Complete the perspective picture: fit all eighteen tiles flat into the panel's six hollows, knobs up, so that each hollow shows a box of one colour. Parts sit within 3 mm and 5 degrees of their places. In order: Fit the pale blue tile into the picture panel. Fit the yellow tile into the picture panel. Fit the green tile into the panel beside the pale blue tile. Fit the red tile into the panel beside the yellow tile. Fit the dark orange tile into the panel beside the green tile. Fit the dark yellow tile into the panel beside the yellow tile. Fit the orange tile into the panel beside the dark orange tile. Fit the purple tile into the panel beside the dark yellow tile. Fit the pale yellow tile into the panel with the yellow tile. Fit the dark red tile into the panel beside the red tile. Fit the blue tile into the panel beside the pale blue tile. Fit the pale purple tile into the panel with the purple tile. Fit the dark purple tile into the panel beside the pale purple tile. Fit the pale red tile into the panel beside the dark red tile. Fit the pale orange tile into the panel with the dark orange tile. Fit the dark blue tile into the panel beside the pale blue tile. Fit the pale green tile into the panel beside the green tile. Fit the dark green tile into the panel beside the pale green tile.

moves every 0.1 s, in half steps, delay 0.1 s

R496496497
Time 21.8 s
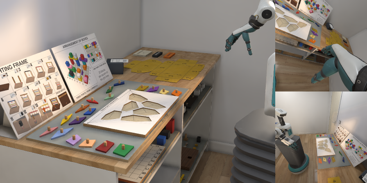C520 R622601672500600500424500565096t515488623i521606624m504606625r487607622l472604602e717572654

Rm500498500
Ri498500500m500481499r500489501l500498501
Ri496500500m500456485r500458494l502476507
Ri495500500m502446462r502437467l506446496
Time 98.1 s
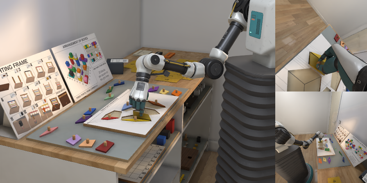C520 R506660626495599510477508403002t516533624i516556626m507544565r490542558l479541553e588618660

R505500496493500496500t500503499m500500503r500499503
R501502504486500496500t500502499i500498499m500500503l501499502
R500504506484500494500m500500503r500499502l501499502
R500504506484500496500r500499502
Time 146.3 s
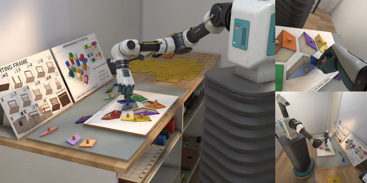C520 R490652652488599507540512409001t515536624i516558625m507545562r490542556l478541551e557597695

R518508499502476500500
R508508499500490500500
hold
hold
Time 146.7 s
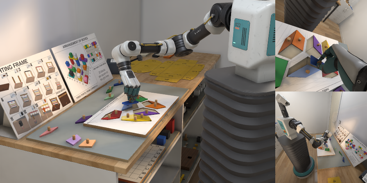C520 R494654652486599505558513420001t515536624i516558625m507545562r490542556l478542551e558599694

hold
R502514498502498500500
R502530500504498501500
R500530498
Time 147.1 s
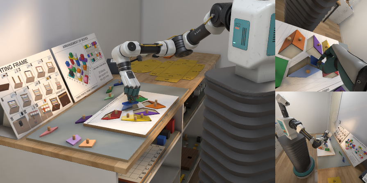C520 R494655652486599505559513420001t515536624i516558625m507545562r490542556l478541551e558600693

R500520500
R502510498
R502502498500498500500
R500500500497500492500
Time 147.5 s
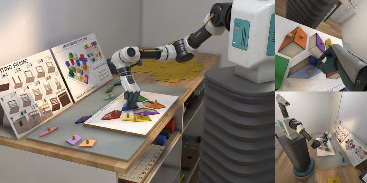C520 R494660652486599507559514420001t515536624i516558625m507545562r490542556l478541551e559605690

R496502501494500487500
R494504501491500481500
R492504501491500479500
R496502499494500485500
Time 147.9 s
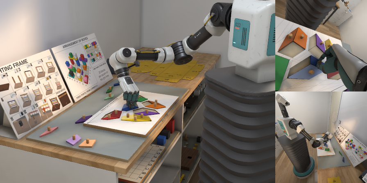C520 R494661652493600503560506420001t515536624i516558625m507545562r490542556l478541551e556607686

R497500496497500492500
hold
R502498500
hold
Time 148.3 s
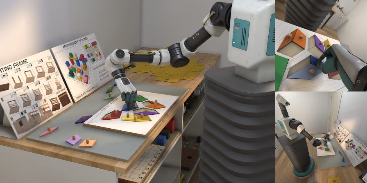C520 R493662652501600499560499420001t516536624i516558625m507545562r490542556l478541551e553608681

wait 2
Rt500506498i501494498r500501500
R502496498t500502499i500498499
Rt500499500i500501500r500499500
R502492498t500497500i499503500r500499500
R502478498t500495500i499505500
R499462496500502500500t500490500i499510500m500499505r500500503l500499503
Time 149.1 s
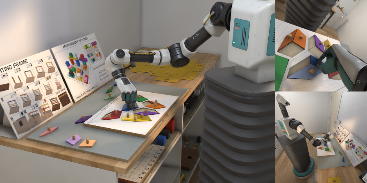C520 R493662652501600499560499420004t515534624i516560625m507545562r490542556l478541551e553608682

R492458485500512500500t500492500m500498507r500499504
R479464471500528500500i500505500m500499508r500499507l501498506
R464478449500546500500m500500504l501499503
R451490433500562500500m499501503r500500504
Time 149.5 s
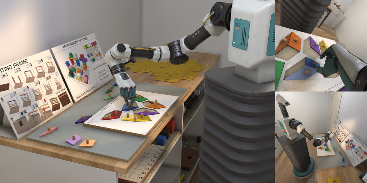C520 R491655650501600499553499415016t515525624i515569625m507544569r490541561l478540554e552605684

R441498418500574500500r500500502l500500502
R438498414500578502500m500500502r500500502
R436498411500582502500m500500502
R436498411500584502500l500500502
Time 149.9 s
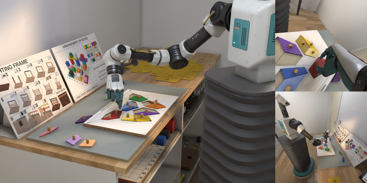C520 R479654635501600499506499400017t515524624i515570625m506544572r490540565l478539558e551610677

R433496409500584502500m500500502
R436496411501582504500l501500501
R436498411502582502500
R436498411502582502500
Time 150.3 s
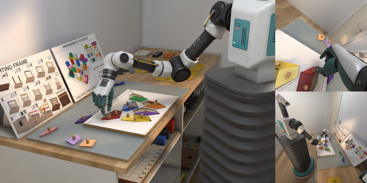C520 R466654617501600499450499413017t515524624i515570625m506544574r490540566l478539559e551620658

R434498411502584502500
R436498413502584502500
R438498412502582502500
R438498412504582501500
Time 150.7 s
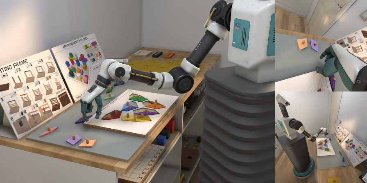C520 R452654599501600499410500456017t515524624i515570625m506544574r490540566l479539559e549622628

R445500421504572501500
R455504434502560502500
R469512454502542502500
R484514472502526502500
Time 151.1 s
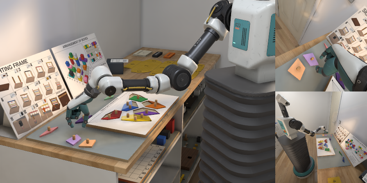C520 R440655583501600499400501506017t515524624i515570625m506544574r490540566l479539559e541611606

R494510487502514502500
hold
hold
hold
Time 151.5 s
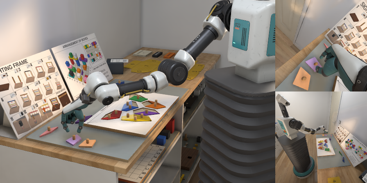C520 R437658579500600500402500518017t515524624i515570625m506544574r490540566l479539559e537605601

hold
R502518498t500504500i500496500
R502536498498500500500t500510500i500490500
R502534500t500503500i500496500m500500499
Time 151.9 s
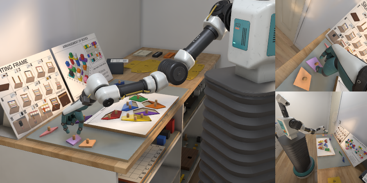C520 R437661579500600500402500518014t515526624i515568625m506544574r490540566l479539559e537604601

R502518502t500502500i500496500m500499500
R504506501t500503500i501495500
Rt500503500
Rt500504500
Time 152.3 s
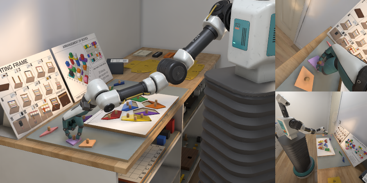C520 R437665579500600499402500518005t515532624i516560626m506543574r490540566l479539559e536604602

Rt500499500m500501500
Rt500504499i500495498m500501499r500500499l500500499
Rt501508498i501491497m500500497r500500497l500500497
Rm500500497
R502494500m500500497r500500497l501500497
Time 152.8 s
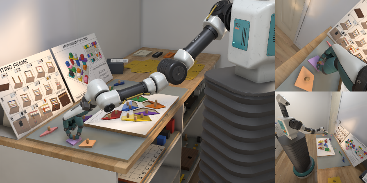C520 R437665579500600499402500518002t515534624i516557625m506544573r490540565l479539558e536604602

R502480500m500500497r500500497
R504462499500498500500m500500497l501501498
R509452505502492500500m500500497r500500497l500500498
R516450512502486500500
